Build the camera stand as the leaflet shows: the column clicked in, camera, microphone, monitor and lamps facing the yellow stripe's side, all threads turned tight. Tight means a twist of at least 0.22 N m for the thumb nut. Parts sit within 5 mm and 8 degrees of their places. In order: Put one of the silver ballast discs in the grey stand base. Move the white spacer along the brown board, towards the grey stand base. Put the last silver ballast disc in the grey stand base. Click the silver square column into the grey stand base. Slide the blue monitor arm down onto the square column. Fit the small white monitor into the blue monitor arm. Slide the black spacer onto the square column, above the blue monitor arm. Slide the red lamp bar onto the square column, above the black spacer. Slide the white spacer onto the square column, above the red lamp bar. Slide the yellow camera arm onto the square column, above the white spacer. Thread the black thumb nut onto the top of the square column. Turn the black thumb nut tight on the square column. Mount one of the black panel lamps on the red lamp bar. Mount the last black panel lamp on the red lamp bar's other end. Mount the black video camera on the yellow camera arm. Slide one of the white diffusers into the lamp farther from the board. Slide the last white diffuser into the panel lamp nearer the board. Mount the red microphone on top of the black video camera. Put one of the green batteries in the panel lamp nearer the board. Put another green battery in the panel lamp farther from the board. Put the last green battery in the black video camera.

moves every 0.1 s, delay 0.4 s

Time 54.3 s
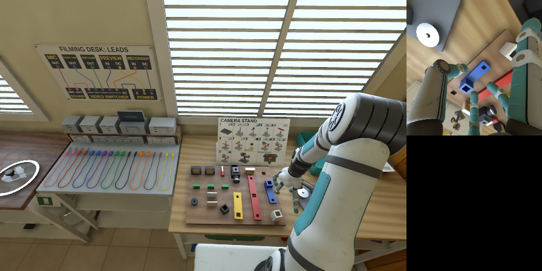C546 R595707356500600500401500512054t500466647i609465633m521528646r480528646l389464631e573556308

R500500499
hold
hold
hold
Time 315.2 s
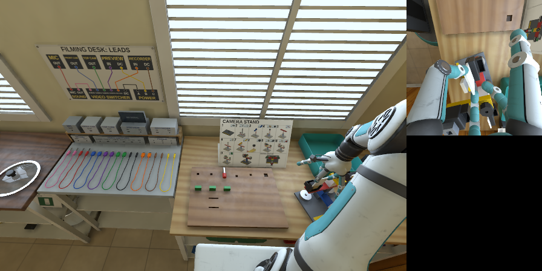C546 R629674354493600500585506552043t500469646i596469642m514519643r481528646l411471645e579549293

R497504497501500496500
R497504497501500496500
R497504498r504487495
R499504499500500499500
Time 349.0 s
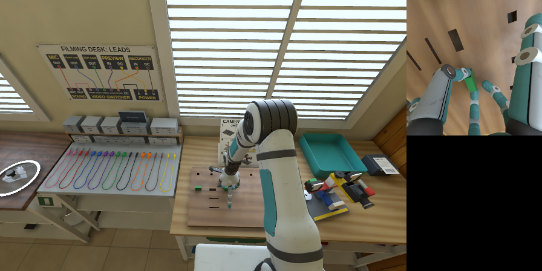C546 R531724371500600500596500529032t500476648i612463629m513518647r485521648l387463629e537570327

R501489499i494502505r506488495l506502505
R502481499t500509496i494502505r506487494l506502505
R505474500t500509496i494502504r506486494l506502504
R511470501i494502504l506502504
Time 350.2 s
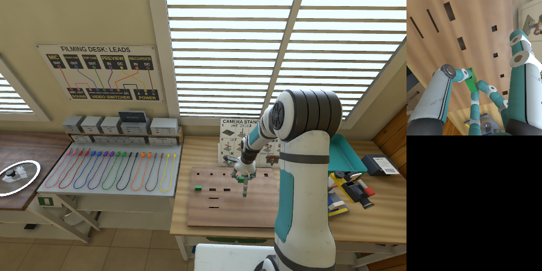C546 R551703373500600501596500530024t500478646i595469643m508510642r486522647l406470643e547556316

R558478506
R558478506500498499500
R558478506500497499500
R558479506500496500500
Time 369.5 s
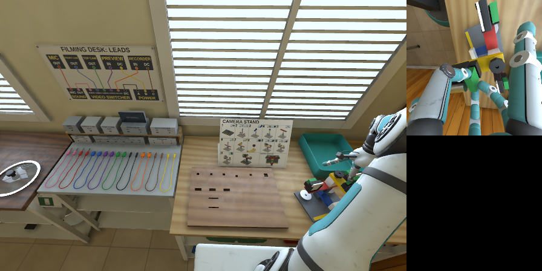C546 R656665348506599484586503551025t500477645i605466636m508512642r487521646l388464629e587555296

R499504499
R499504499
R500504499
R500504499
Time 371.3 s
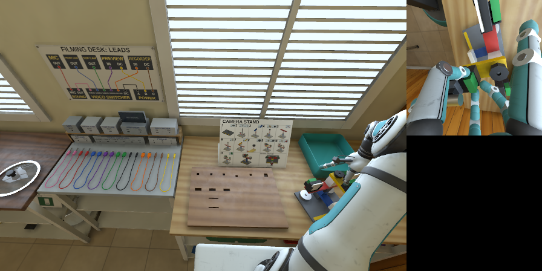C546 R656672348506599484586503551033t500473644i607465635m511516644r486523646l387464629e589557298

Ri502499498m503504501l501500500
Ri502499498
Ri502500497
Ri502500497
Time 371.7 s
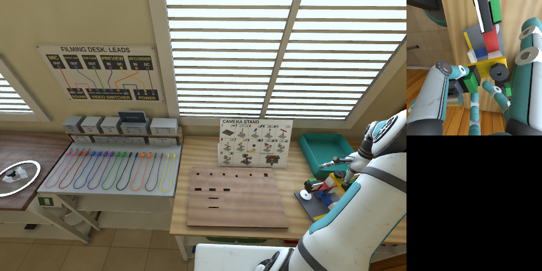C546 R656672348506599484586503551041t500470646i609464632m515521646r483525646l387464629e589557297

R499498499
R499490499i500500499
R499481499i501500499
R498473498
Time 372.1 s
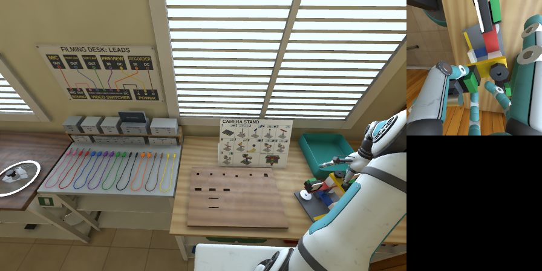C546 R656672348506599484586503551044t500470646i611463630m518524646r482525646l390464630e589557297

R496469495
R489471488t500499500
R480475480
R471483472
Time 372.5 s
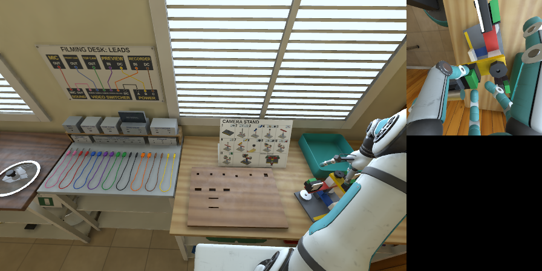C546 R656668348506599484586503551045t500470646i609465631m518525647r482525646l390464630e588555296

R464490466
R461494463
R462495463
R465495465
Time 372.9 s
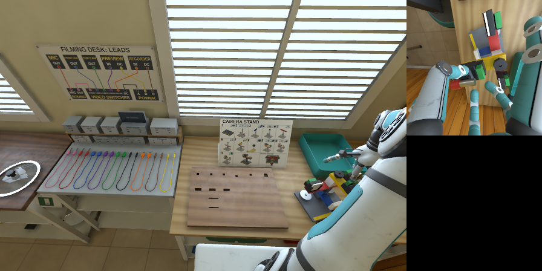C546 R651656343506599484586503551045t500469646i610465630m518525647r482525646l390464630e581548290

R468495468
R475497475
R483498483
R492499492
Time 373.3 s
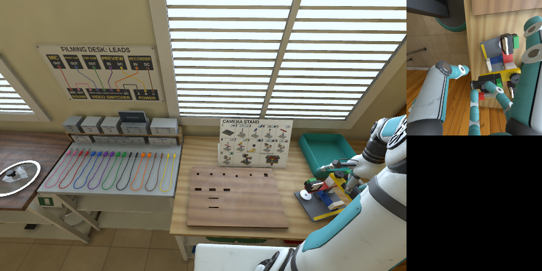C546 R635653328507599485586502551045t500469646i610465630m518525647r482525646l390464630e568539277

hold
hold
hold
R500499499
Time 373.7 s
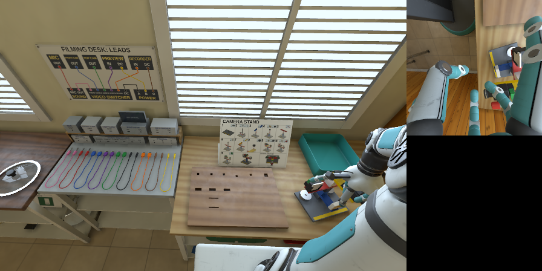C546 R624651318507599485586502551045t500469646i610465630m518525647r482525646l390464630e558534268

hold
hold
hold
hold
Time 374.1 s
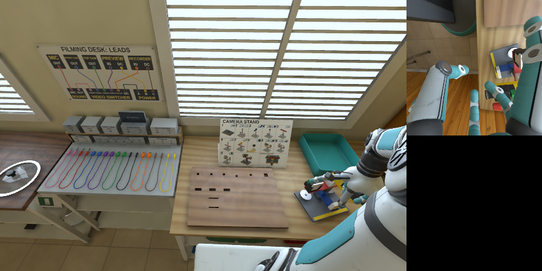C546 R623651317506599484586503551045t500469646i610465630m518525647r482525646l390464630e558534268

hold
hold
hold
hold
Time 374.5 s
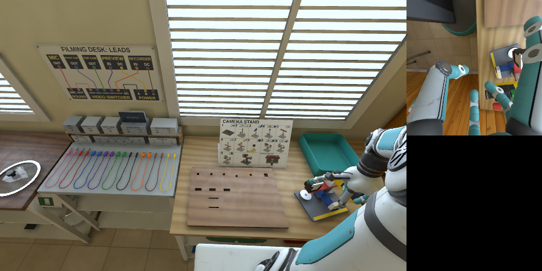C546 R623651317506599484586503551045t500469646i610465630m518525647r482525646l390464630e558534268

hold
hold
hold
hold
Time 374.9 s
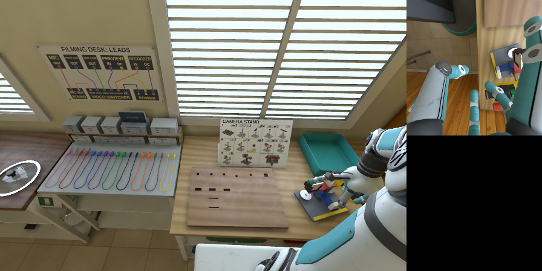C546 R623651317506599484586503551045t500469646i610465630m518525647r482525646l390464630e558534268

done
